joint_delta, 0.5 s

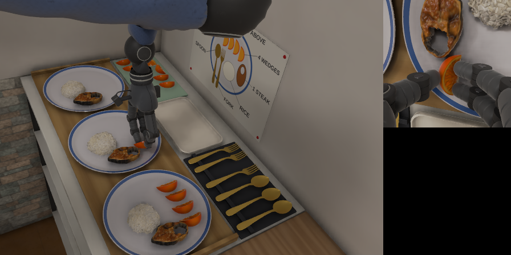R joints 89 54 -118 110 -75 -12 83, 608 -429 50, -10 -18 -98, 45 87 -21, 15, tips 0 -20 177, 15 18 178, -15 18 178. Torso joints 859. Base. Camera -3 -874 771, 67 34 -66, 54 -84 12

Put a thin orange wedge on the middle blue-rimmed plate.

R493495495493506495504485t500504499i500496499m500496499 B500500500
